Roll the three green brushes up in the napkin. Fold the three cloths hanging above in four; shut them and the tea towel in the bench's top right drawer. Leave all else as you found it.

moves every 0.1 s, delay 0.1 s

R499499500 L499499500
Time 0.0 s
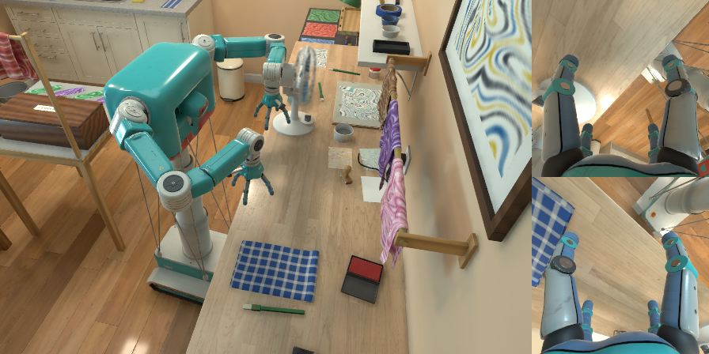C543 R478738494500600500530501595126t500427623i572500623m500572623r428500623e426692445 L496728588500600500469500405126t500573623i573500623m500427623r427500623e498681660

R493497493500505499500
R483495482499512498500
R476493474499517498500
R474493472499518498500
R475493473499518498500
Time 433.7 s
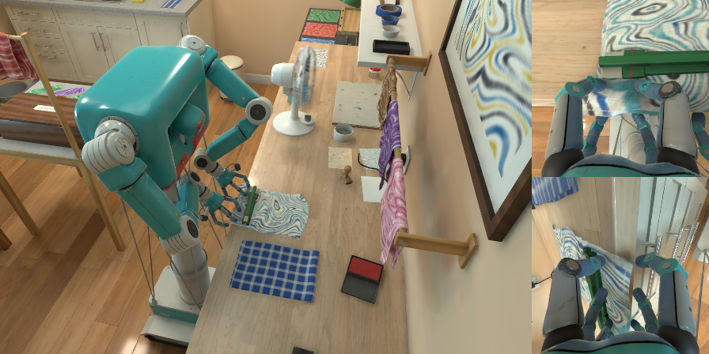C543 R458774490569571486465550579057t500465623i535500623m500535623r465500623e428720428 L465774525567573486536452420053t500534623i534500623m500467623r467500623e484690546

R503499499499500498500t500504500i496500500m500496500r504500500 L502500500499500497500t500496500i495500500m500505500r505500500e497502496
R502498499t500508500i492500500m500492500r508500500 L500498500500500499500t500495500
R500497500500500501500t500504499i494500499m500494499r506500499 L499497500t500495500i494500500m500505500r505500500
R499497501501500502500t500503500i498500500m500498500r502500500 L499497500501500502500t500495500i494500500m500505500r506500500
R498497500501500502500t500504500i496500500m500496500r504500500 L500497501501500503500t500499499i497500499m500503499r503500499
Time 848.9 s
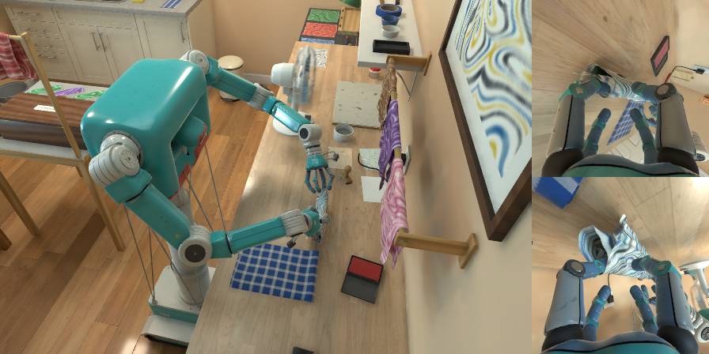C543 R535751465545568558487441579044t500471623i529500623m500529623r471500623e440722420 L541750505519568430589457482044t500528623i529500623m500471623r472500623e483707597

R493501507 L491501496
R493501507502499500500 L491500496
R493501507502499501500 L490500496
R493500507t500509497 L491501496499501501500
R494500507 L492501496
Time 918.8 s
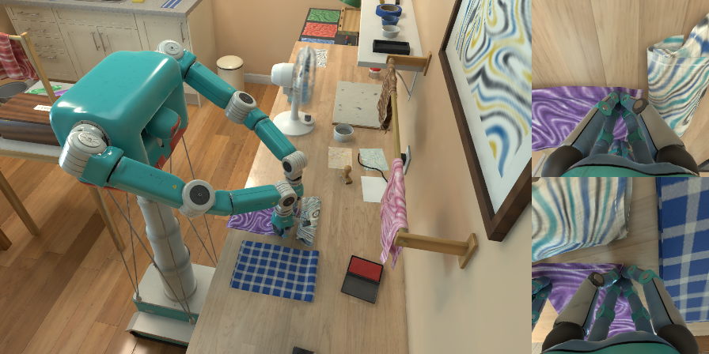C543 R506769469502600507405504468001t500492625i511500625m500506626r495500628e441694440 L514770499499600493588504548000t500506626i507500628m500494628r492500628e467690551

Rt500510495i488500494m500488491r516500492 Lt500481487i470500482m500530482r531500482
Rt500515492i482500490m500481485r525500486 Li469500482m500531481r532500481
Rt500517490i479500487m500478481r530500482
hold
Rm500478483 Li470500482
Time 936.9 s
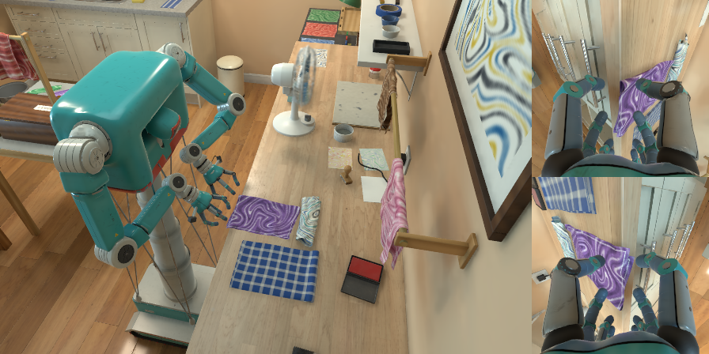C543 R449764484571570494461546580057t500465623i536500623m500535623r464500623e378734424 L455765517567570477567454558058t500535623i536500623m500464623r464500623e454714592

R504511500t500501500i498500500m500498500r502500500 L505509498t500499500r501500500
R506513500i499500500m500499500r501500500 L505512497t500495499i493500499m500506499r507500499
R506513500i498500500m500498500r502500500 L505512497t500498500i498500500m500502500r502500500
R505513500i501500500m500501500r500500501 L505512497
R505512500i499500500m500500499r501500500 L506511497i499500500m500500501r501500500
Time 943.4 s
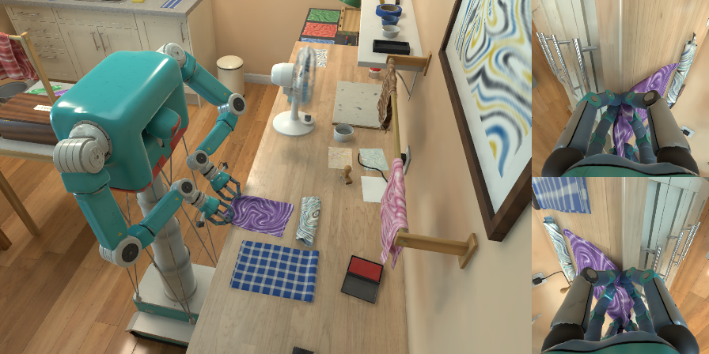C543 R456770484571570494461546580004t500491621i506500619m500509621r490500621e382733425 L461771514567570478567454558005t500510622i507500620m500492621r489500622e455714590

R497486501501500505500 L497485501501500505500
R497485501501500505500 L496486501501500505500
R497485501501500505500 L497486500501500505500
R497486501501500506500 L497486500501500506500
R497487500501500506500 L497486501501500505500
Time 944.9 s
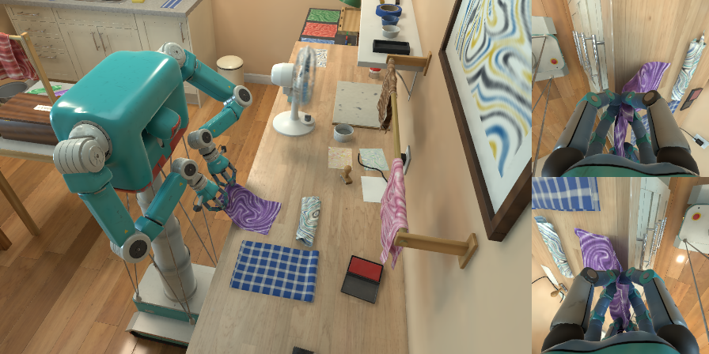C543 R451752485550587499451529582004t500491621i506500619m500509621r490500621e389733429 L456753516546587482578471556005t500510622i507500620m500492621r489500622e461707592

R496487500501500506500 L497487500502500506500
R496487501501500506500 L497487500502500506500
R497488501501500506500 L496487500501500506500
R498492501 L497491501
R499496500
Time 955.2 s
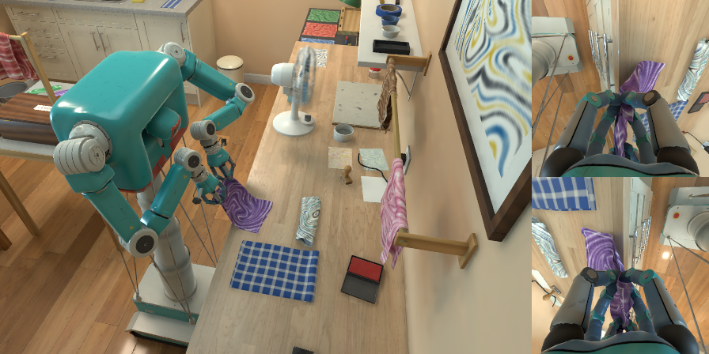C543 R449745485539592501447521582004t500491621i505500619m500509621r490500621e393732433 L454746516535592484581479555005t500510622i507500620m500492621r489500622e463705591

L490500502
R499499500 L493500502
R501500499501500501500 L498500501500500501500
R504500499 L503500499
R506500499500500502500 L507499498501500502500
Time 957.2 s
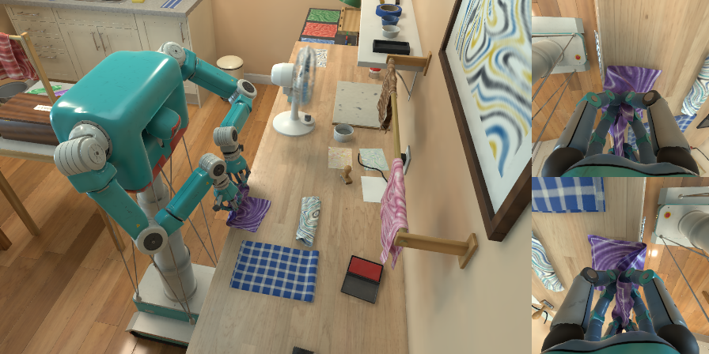C543 R462751482525597504445510583004t500491621i505500619m500509621r490500621e401729435 L467752513522597487583489555005t500510622i507500620m500492621r489500622e466701592

R509507497500500503500 L510506498501500503500
R510507497500500503500e505498504 L510506497501500504500
R510507497501500503500 L510507497501500504500
R510507498501500503500 L510507498500500504500
R510507498501500504500 L510507498500500503500
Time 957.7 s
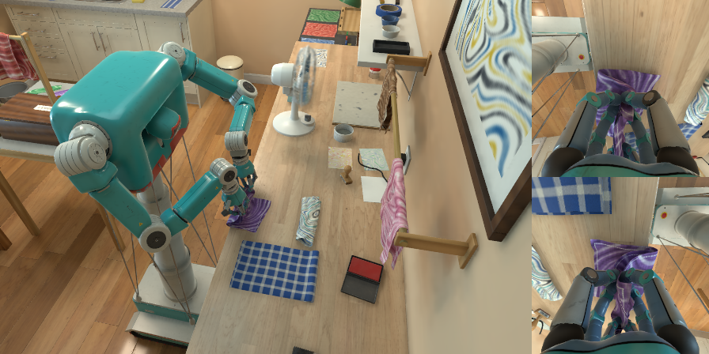C543 R468756481519598505445506583005t500491621i505500619m500509621r490500621e404728436 L473756511515598488583494555005t500510622i507500620m500492621r489500622e466701590

R510507498501500504500 L510507498501500503500
R509507497501500503500 L509507497501500504500
R509507497501500503500 L509507497501500504500
R509508498500500504500 L509507498500500504500
R509508498500500504500 L510507498500500504500
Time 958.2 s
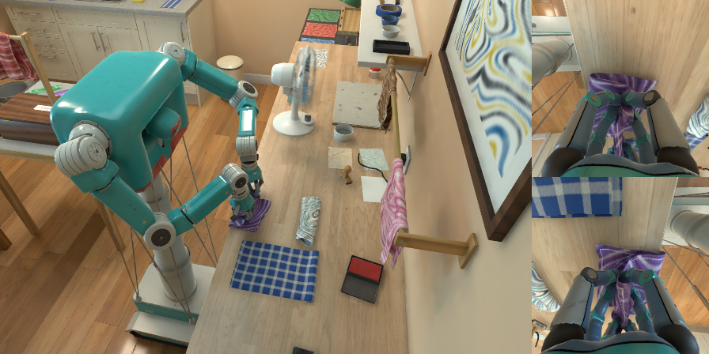C543 R473760479512599507445501583005t500491621i505500619m500509621r490500621e408726436 L478761510508599490584499555005t500510622i507500620m500492621r489500622e467700588

R509507498501500504500 L510507498501500504500
R508507498501500504500 L508507497501500504500
R505503499
R501500499500500501500 L501500500
hold
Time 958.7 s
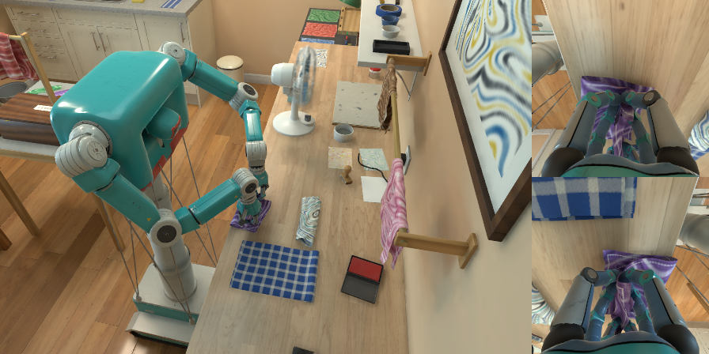C543 R477764478506600508445497583005t500491621i505500619m500509621r490500621e413723438 L482765509502600491583504555005t500510622i507500620m500492621r489500622e467701585

hold
hold
hold
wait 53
R499500500500501501500 L502500499500502501500
R499502499500503501500 L504502497500503501500
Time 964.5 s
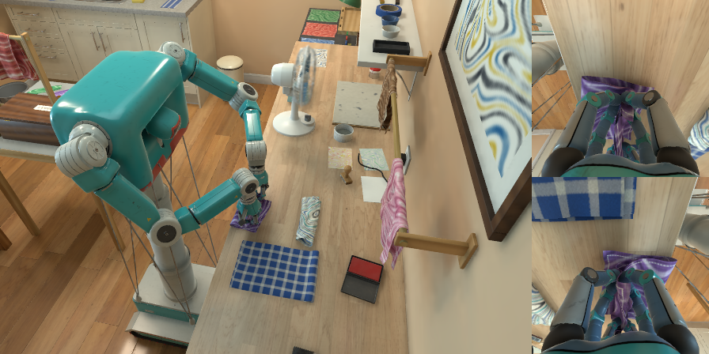C543 R477764478505600508445497583005t500491621i505500619m500509621r490500621e413723438 L482765509502600491583504555005t500510622i507500620m500492621r489500622e467700585

R499503499501504501500 L505502496500504501500
R498503499501504501500 L505502496501504501500
R498502499500504501500 L506501497501504501500
R498502498500504501500 L505501497500504501500
R498502498500504501500 L505502497500504501500
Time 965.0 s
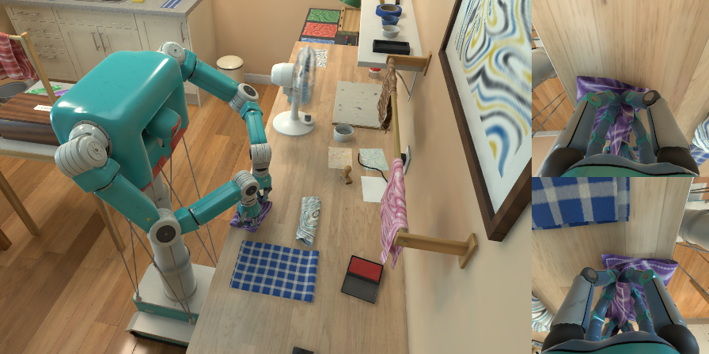C543 R477766478504600508450495587005t500491621i505500619m500509621r490500621e413724438 L485766507499600492587505549005t500510622i507500620m500492621r489500622e468700581

R498502499500504501500 L505502497500504501500
R499501500 L503500498
R499500500
hold
hold
hold
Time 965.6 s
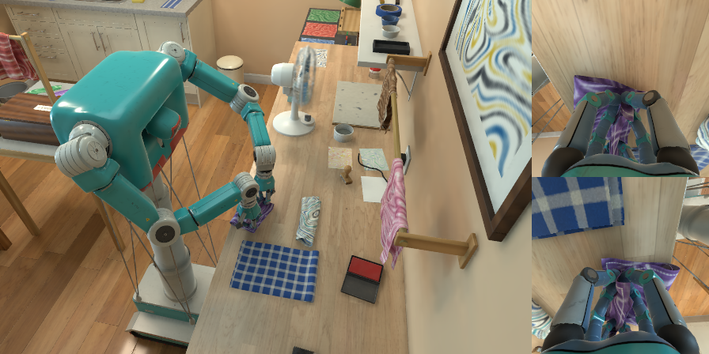C543 R476767477503600508455494589005t500491621i505500619m500509621r490500621e412724439 L487767506497600492589506545005t500510622i507500620m500492621r489500622e468699579

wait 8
R500499500 L500499500
R501499500m500486492 L501499499i497500499
R501499499t500506497i494500497m500490495r511500495 L501499499t500498500i499500500m500503499r505500498
R501499499t500498500i504500501m500500499r501500499 L501499499t500503501i506500502m500496501r499500500
R501499499t500493502i511500504m500507502r494500502 Lt500506502i509500503m500492502r495500501
Rt500493502i513500504m500509502r492500502 L501499500t500506501r495500501
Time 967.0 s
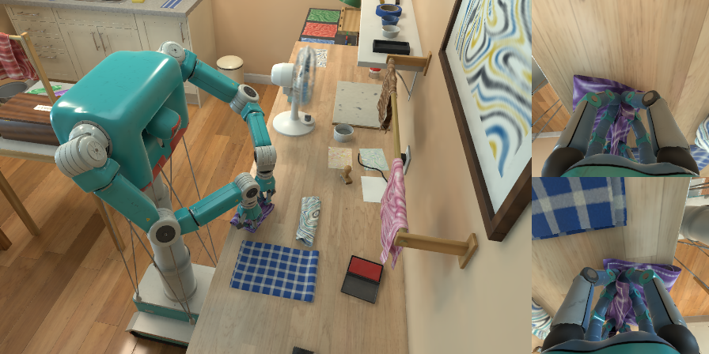C543 R477767477503600508455494589006t500489622i506500619m500509621r490500621e412724439 L488767506497600492589506545006t500511622i508500621m500491622r489500623e468699578

R501499500t500492501i513500503m500511502r490500502 L501499500t500507501i509500502m500491501r492500501
R502499500i507500501m500506501r494500501 L502499499t500505500i506500500m500494500
R504498499t500498500 L504498498i504500500r496500500
R507498497t500499500m500501500 L507497497i502500500
R509497497r499500500 L509497497
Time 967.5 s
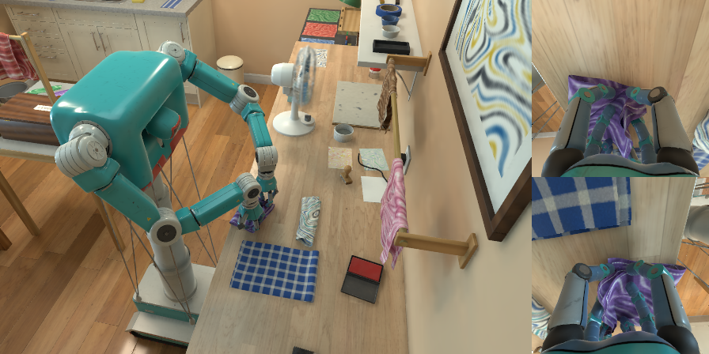C543 R478767476503600508455494589026t500480623i520500623m500519623r481500623e413723439 L489768505497600492589506545025t500520623i519500623m500481623r480500623e468699577

R510497497 L509498497i501500500
R509498497 L508498497
R509498497m500501500 L508498497t500501500i501500500m500499500
R509498497 L509497497
R509497497t500497500i503500500m500503500r498500500 L509496498t500503500i503500500m500497500r497500500
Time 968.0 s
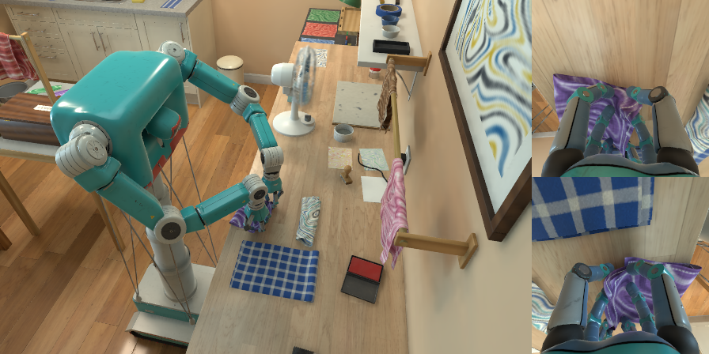C543 R484767474503600508455494589027t500480623i520500623m500520623r480500623e418720439 L494767504497600492589506545027t500520623i520500623m500480623r480500623e469697574

R507491497m500502500 L507491499t500502500m500498500
R504485498t500496500i504500500m500504500r496500500 L505486500t500503500i504500500m500496500r496500500
R503482498 L504483501
R502481497t500497500i504500500m500504500r496500500 L502481502t500504500i504500500m500496500r496500500
R496475495r497500500 L496474509
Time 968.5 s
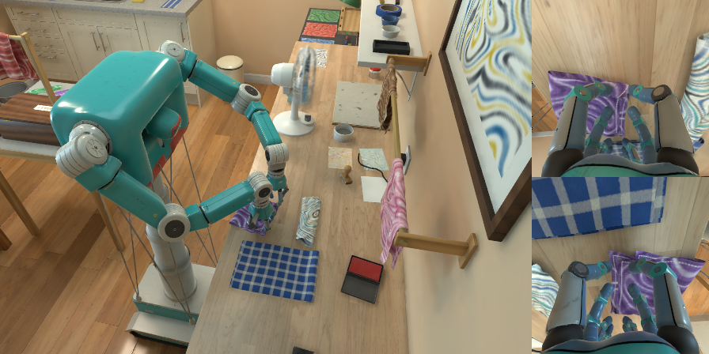C543 R488762473503600508455494589035t500476623i524500623m500524623r477500623e421718438 L498762503497600492589506545034t500524623i524500623m500476623r476500623e471695573

R490468493t500496500i504500500m500504500r496500500e498502495 L490467516t500503500i503500500m500497500r496500500
R486464493 L487464519t500503500i503500500m500497500
R486466494 L486466518t500502500
R492479496e502497492 L491479511
R497492498
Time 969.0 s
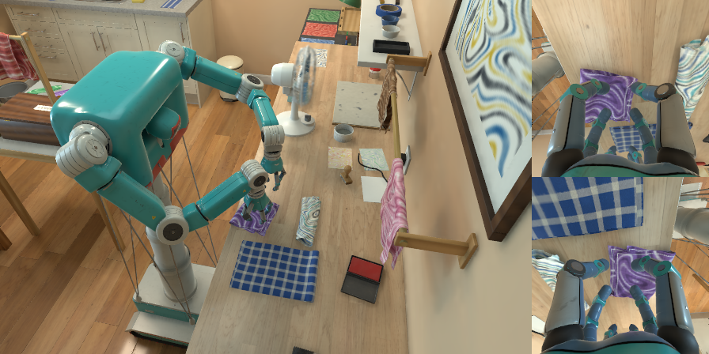C543 R483746470503600508455494589043t500471623i528500623m500528623r472500623e421718435 L494746510498600491589506545043t500528623i528500623m500472623r472500623e474689584

hold
hold
L499498500
hold
hold
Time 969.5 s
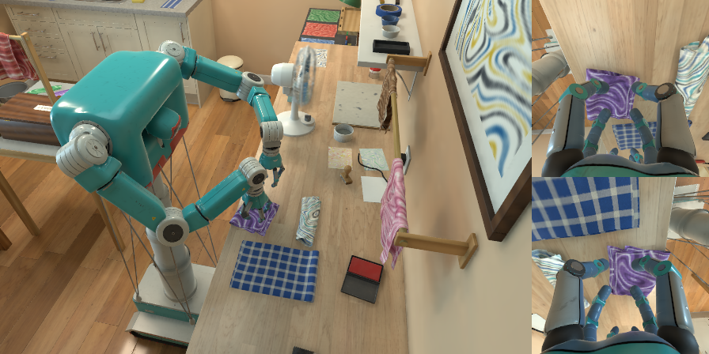C543 R483745469503600508455494589044t500471623i528500623m500529623r472500623e421717434 L493745511497600492589506545044t500529623i529500623m500471623r472500623e474689585

R499498501 L499498500
hold
L499498500
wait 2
R492507506500503500500t500505500i495500500m500495500r505500500e496503495 L494507499500503500500t500494500i495500500m500505500r506500500
R485516512500505500500e492505490 L488516498500505500500
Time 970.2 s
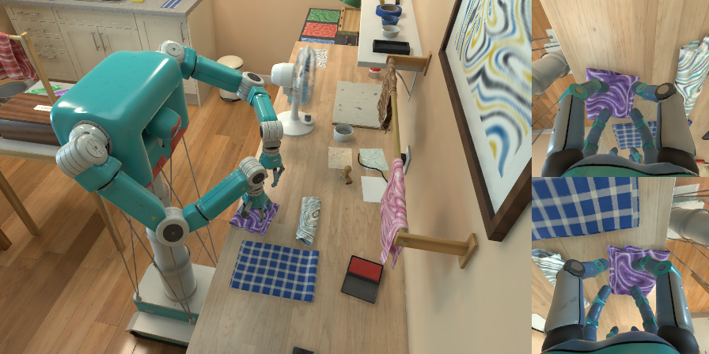C543 R483744470503600508455494589044t500471623i528500623m500529623r472500623e421717434 L493744511497600492589506545044t500529623i529500623m500471623r472500623e474689585

R481520514500505500500t500505500i495500500r505500500e490506491 L485520498500505500500t500494500i495500500m500505500r506500500
R482519514501505500500t500501500i499500500m500499500r502500500 L486520498500505500500t500498499i498500499m500502499r503500499
R482519515501505500500t500505499i493500498m500493498r508500498 L486520498500505500500t500494498i491500497m500509497r509500497
R482519515500505500500t500502500i498500500m500497500r502500500 L486520498500505500500t500499500i498500500m500502500r501500500
R482519514500505500500t500504499i494500498m500494498r506500498 L486520497500505499500t500501501
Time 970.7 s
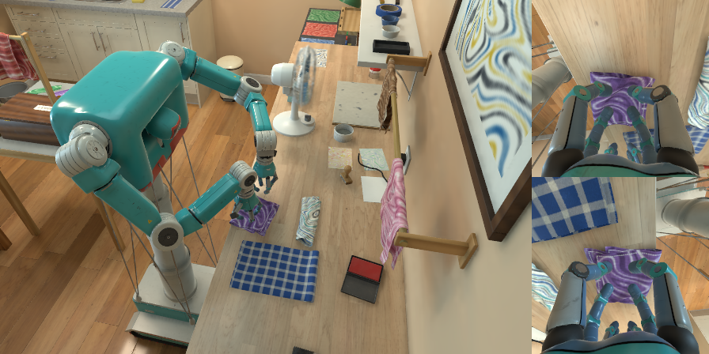C543 R474755477503600508463494593033t500477623i523500623m500523623r478500623e416721432 L487755510496600492593507536030t500521623i522500622m500478622r479500622e471694584

R483518513500505500500t500499501i501500501m500501501r498500501 L487519497500505500500
R489514508 L492514499500503500500
R495510503r497500501 L496509500
R498508501 L498508501
R498507500 L498507500
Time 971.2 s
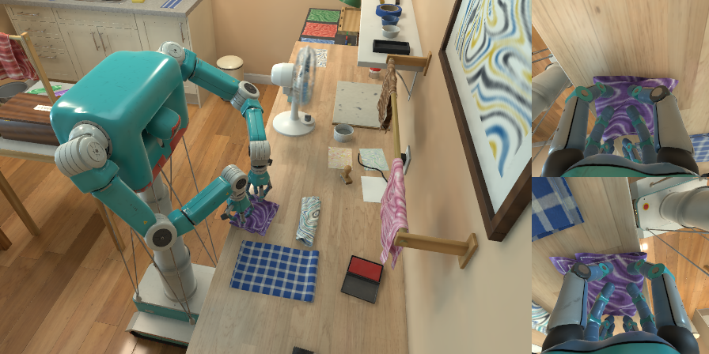C543 R467764482504600508469494595030t500478623i521500623m500521623r479500623e409725435 L482764509496600492595506530030t500522623i521500623m500479623r479500623e469698583

R498507500 L498507500
R498506500 L498506501
R497503502 L497504502
R495501503 L495501503
R494499503 L494499503
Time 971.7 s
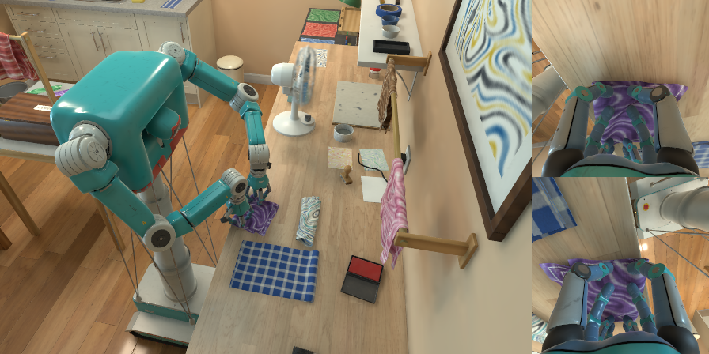C543 R467768482504600508469494595030t500478623i521500623m500522623r478500623e408726435 L481768509496600492595506530030t500522623i521500623m500479623r479500623e467700583

R493498503 L493498503
R493498503 L493498503
R494499503 L494499503
R494499503 L494499503
R494499503 L494499504
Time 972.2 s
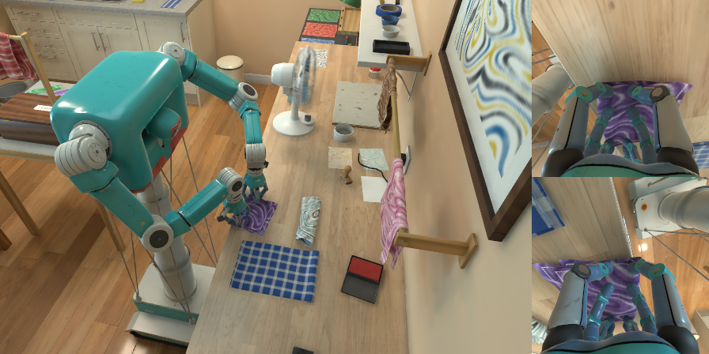C543 R464768484504600508469494595030t500478623i521500623m500522623r478500623e406727435 L478768511496600492595506530030t500522623i521500623m500479623r479500623e467701585

R494499503500501500500 L494499504
R494499503 L494499503
R494498504 L494498503
R494497503t500497500i503500500m500503500r497500500 L494497503t500503500i503500500m500497500r496500500
R495493502 L495493502
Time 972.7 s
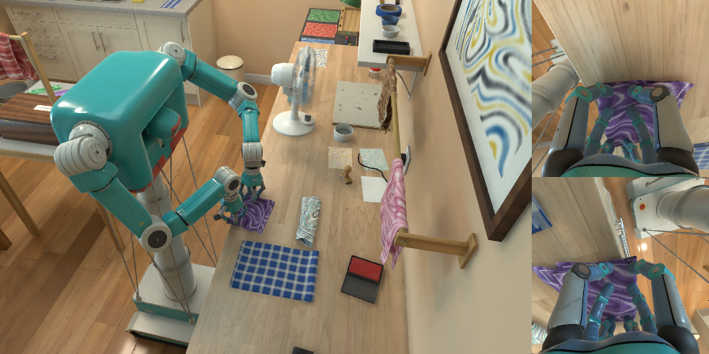C543 R461768485504600508470494595030t500478623i521500623m500522623r478500623e404728436 L475768512496600492595506530030t500522623i521500623m500479623r479500623e466701587

R497488501i503500500 L497488501r497500500
R499484501 L499484500
R500483500t500497500i504500500m500504500r496500500 L499483501t500504500i504500500m500496500r496500500
R501480493t500496500i504500500m500504500r496500500 L503480502i505500500m500495500r496500500
R503476487 L507476504i504500500
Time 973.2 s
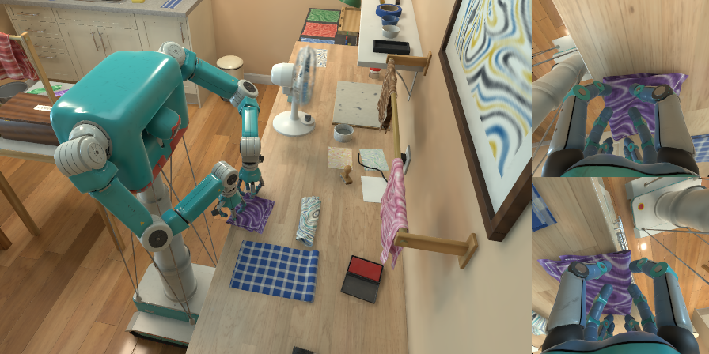C543 R460762486504600508470494595037t500475624i525500623m500525623r475500623e405728436 L474762513496600492595506530037t500526623i525500623m500475623r475500623e467699589

R505474484i502500500m500502500r498500500e512492486 L509474505
R506474483e517487478 L510473505
R506474483e520483473 L510473505
R505476484e519482474 L509475505
R502484490e511488484 L505484503
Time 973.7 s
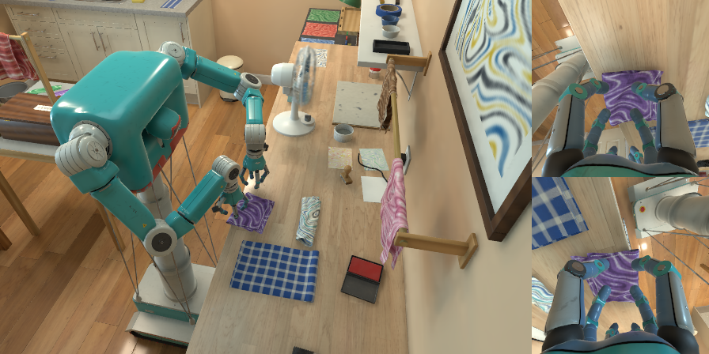C543 R462749478504600508470494595044t500471624i528500623m500528623r472500623e412722427 L479749516496600492595506530044t500528623i529500623m500471623r472500623e471692592

Re504495494
R499498501
hold
hold
hold
R500499500
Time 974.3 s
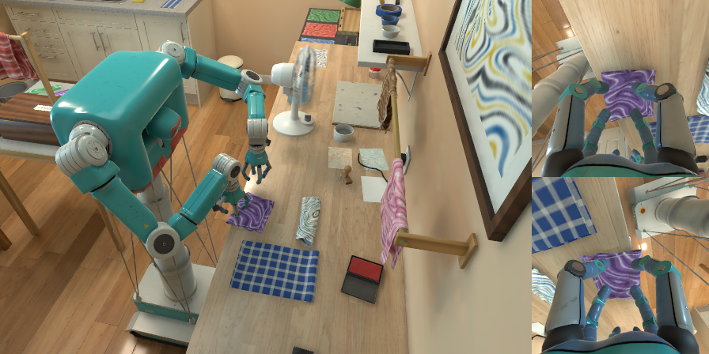C543 R463745475504600508470494595044t500471624i529500623m500528623r471500623e415719422 L480746516496600492595506530044t500528623i529500623m500471623r471500623e472690592

L500500501
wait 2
L499499500
hold
R505503500500498501500t500506500i495500500m500495500r505500500e505495497 L502503497501499501500t500494500i495500500m500504500r505500500
R516512500500496503500e515486493 L509511491502497502500
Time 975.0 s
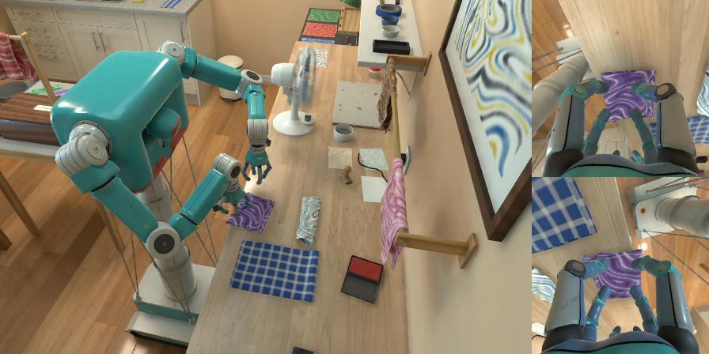C543 R463745475504600508470494595044t500471624i529500623m500528623r471500623e415719422 L481746517496600492595506530044t500528623i529500623m500471623r471500623e472691592

R524518499500495504500i495500500m500495500r505500500e522479492 L514517487503495503500m500504500r505500500
R527519498500494505500t500504498i494500498m500494498r506500498e521482499 L516518485503494503500i499500500m500501500
R526518499501494505500t500501500i498500500m500498500r502500500e518487508 L515518485503494503500t500495498i493500498m500507498r507500497
R525518501501494505500 L515518486503494503500t500500499i498500500m500502500r501500500
R525518500500494504500i501500501m500501501 L515518486503495503500t500501500
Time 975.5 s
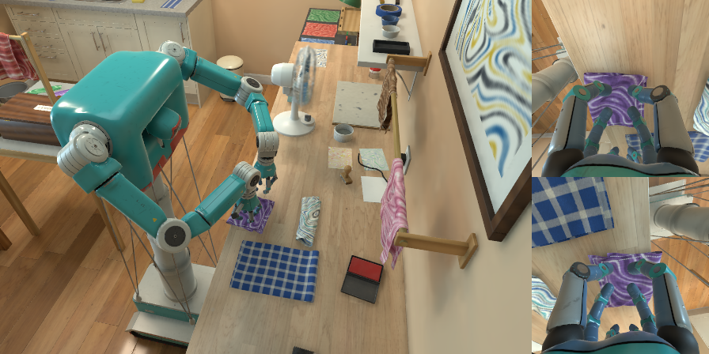C543 R475754475495600508462491592029t500479623i522500622m500522622r478500622e425711422 L488755510491600497592510539032t500522623i523500623m500476623r478500623e472693581

R525519500500494504500t500499500 L515518486503495503500
R520516500500495503500 L511517489503495503500
R509511500 L505512495
R501508500 L500508500
R498508500 L499507501
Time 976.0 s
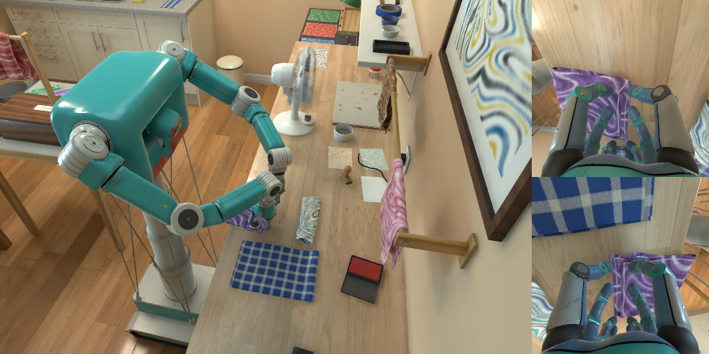C543 R487764475488599508455487588032t500477623i523500623m500523623r478500623e433705431 L494764504485599501588513547032t500522623i522500623m500477623r478500623e470694567

R498508500 L499507500
R499508500 L499507500
R499507500 L499507500
R499507501 L499508500
R499505501500500500500 L499506501
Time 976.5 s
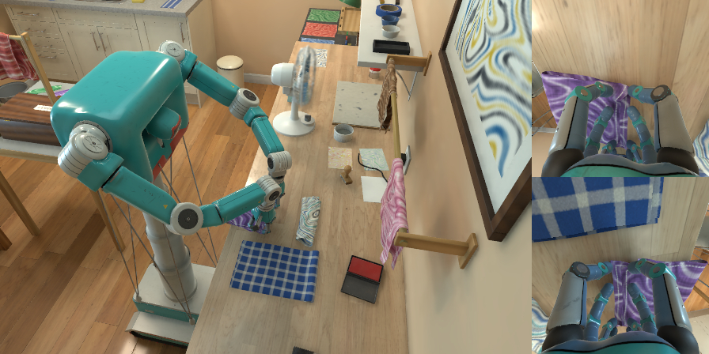C543 R486768474488599508455488588032t500477623i523500623m500523623r478500623e432707432 L494769504485599501588512547032t500522623i522500623m500477623r478500623e469696566

hold
R499501500
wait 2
Lt500501501
Rt500501500i496500499m500496499r504500499 Lt500498500i497500499m500503499r504500499
Rt500506498i489500496m500489496r511500496 Lt500493497i489500496m500511496r512500495
R498501500500500501500t500511495i483500492m500483492r517500492 L498500500500500501500t500488495i482500492m500517492r518500491
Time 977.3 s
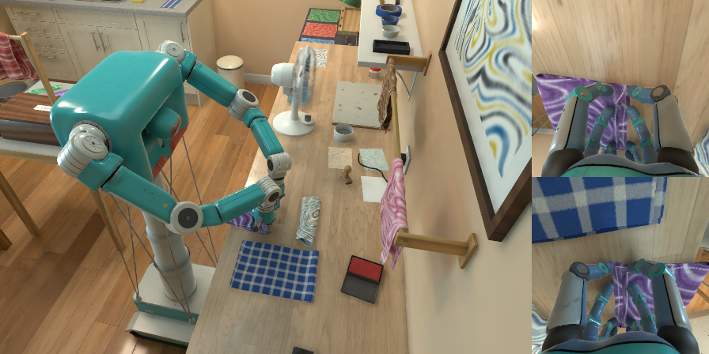C543 R486770475488599507455488588029t500478623i521500623m500521623r479500623e432707433 L494770505486599501588512547029t500521623i521500622m500478622r480500623e468697565

R497500501t500512495i482500491m500483491r518500491 Lt500488494i483500491m500517492r517500491
R498498501501500501500t500509496i488500494m500488494r512500494 L498498501t500492497i489500495r511500495
R498498500m500493497 L498498501i493500497m500507498
Rt500493506i510500507m500509507r489500507 L498499501500500501500t500497499m500506498r506500498
R498498500t500493504i507500505m500507505r493500505 Lt500496498i492500496m500507497r507500497
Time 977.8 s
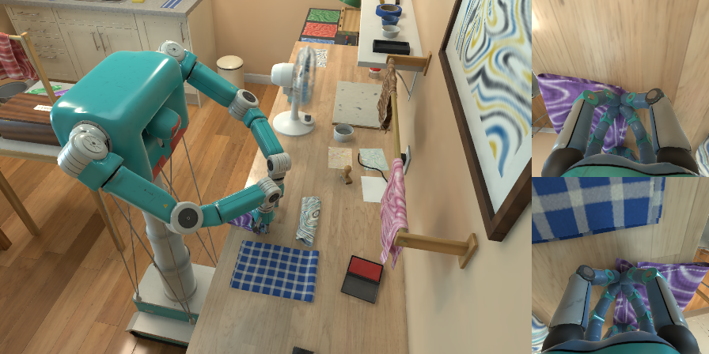C543 R486770475487599508455487588004t500490618i507500617m500507617r494500617e432707433 L494771505485599501588513547004t500510619i508500618m500492617r494500617e468697565

R498498501500500501500t500499501i499500501m500499500r501500501 Lt500495498i491500496
Rt500499501i502500501m500501501r498500501 Lr507500497
Rt500503500i496500499m500496499r503500499 L498499500m500508496
Rt500507497i491500495m500491495r508500495 L498499500501500501500t500494498i490500495r508500496
R499499500t500507496i490500494m500489494r510500495 Lr509500496
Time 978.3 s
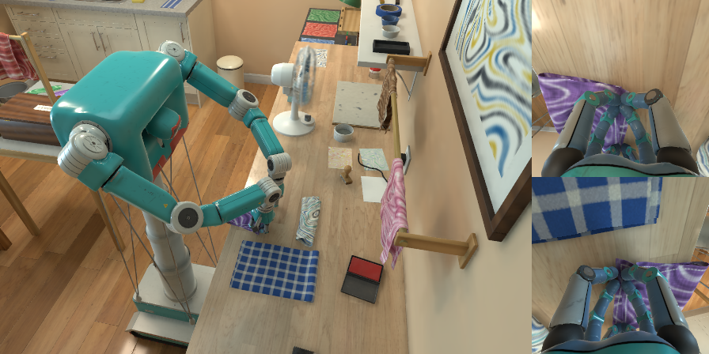C543 R485770475486599508455486588009t500487621i510500621m500510621r490500620e432707433 L493771505484599501587514547004t500510619i508500619m500493618r494500618e468697565

R498499500500500501500t500508496i488500493m500488493r511500494 Lt500493497m500509496
Rt500497504i505500505m500504504r495500505 L498499501i489500494r510500495
Rt500496503i504500503m500503502r496500503 L498499501500500501500t500492496m500510495
Rt500503499i495500498m500494497r505500498 L498500501i488500493r511500494
R499499500t500510495i485500491m500484491r515500491
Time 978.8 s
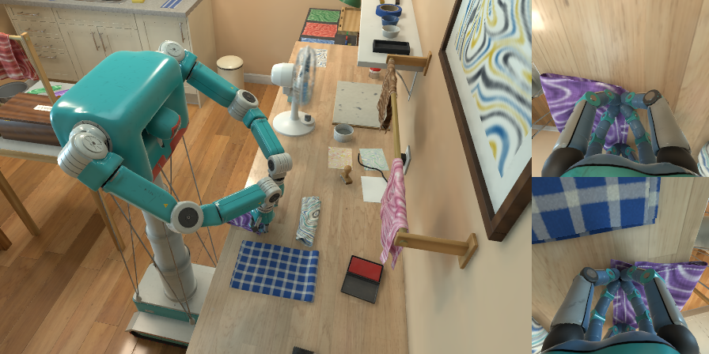C543 R485770475485599508455486588007t500489622i509500621m500510621r491500621e432707433 L493770505482598502587515547003t500510621i507500620m500493619r494500619e468697565

Rt500509495i486500492m500486492r513500492
Rt500508495i487500492m500486492r513500492 Lt500491495m500510494
R499498501i487500492 L498499501
R498498500t500496502i504500502m500503502r496500502
R498497501t500501500i497500499m500497499r503500499 L498499501
Rt500506497i490500494m500490494r510500494 L498498500
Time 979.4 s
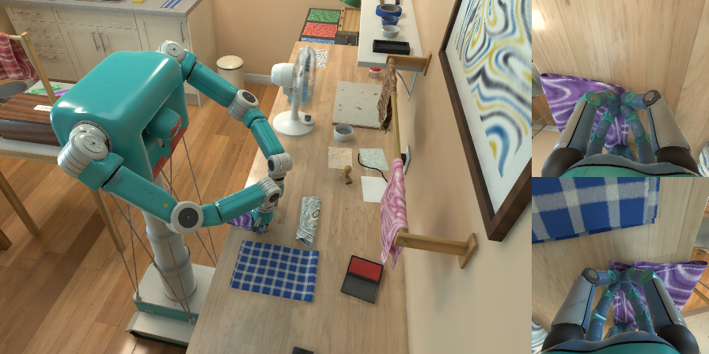C543 R485770475485599508455486588002t500492621i506500620m500507621r494500620e432707433 L493770505482598502587515547003t500509621i507500620m500493619r494500619e468697565

Rt500511494i485500490m500485490r515500491
Rm500485491 Lm500510494
Rt500498502i503500502m500502502r497500502 L500499500
Rt500502499i496500498m500495498r504500498
Rt500500501i499500500m500499499r501500500
Rt500499500i501500501m500500501r499500501
Rt500501499i499500499m500498499r501500499 Li487500492
Rt500504501i498500502m500497502r502500502
R499498500t500503501m500496501 L498498501
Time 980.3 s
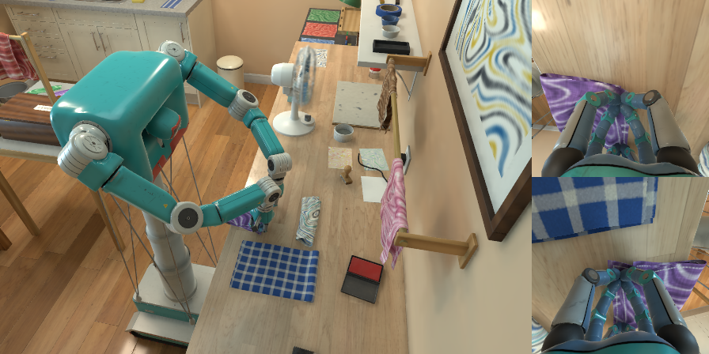C543 R485770475485599508455486588005t500490622i508500622m500509622r492500622e432707433 L493770505482598502587515547003t500509621i507500620m500493619r494500619e468697565

Rt500504500i497500501m500496500r503500501
Rt500507499i493500501m500492501r507500501 Lm500511494r512500493
Ri492500501m500491501r508500501
Rt500508499i491500500m500490499r508500500
Rt500507497i491500497
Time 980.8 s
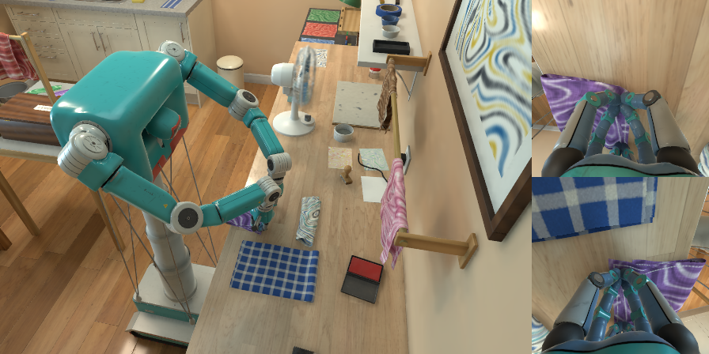C543 R485769475485599508455486588003t500492626i507500627m500508628r494500627e432707433 L492770505482598502587515547003t500509621i507500620m500493619r494500619e468697565

Rt500512493i483500492m500481491r516500493 L500499500
Rt500518489i475500486m500472485r524500486
Rt500521487i471500482m500468481r529500482
Rm500468481
Rt500520488
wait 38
R498501500t500517490i476500486m500473485r525500486
R498500500t500519488i473500483m500470482r528500483 L499499500
Rt500520488i472500483m500469482 L499498500
